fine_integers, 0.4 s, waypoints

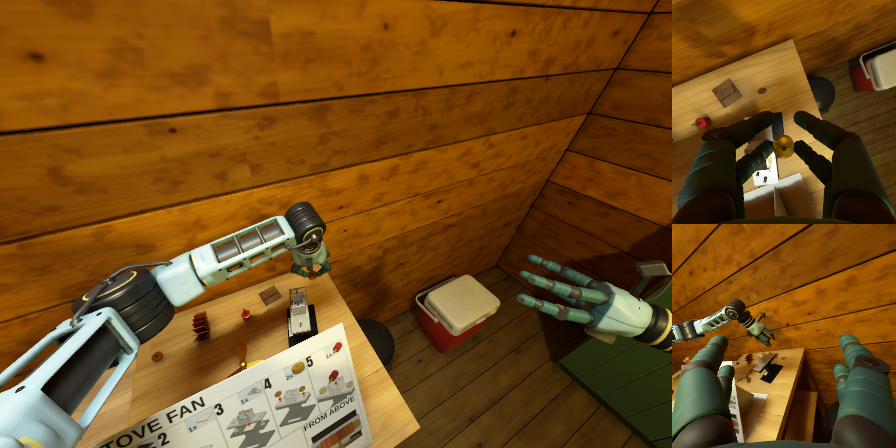R 438 -328 370, 60 80 -7, 73 -58 -37, 112, tips 19 -66 131, 19 66 131, -19 66 131, -19 -66 131. L 581 103 202, 30 5 -95, 15 -99 0, 19, tips 19 18 131, 19 -18 131, -19 -18 131, -19 18 131. Base. Camera 139 4 713, 78 5 -62, 7 -100 0
43785,-32844,36960,-17671,-5014,-13591,11170,1857,-6584,13116,1857,6568,13122,-1857,6568,13122,-1857,-6568,13122,58119,10299,20227,-30732,-2309,-4787,1889,1891,1754,13119,1857,-1755,13075,-1857,-1811,13119,-1857,1822,13126,0,0,0

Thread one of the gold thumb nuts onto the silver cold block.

43785,-32815,36971,-17674,-5020,-13603,11170,1857,-6583,13116,1857,6567,13123,-1857,6567,13122,-1857,-6567,13123,58305,15932,15610,-28911,-8741,-4474,1909,1885,1725,13052,1857,-1795,13061,-1857,-1223,12926,-1857,1220,12925,7,4,-1
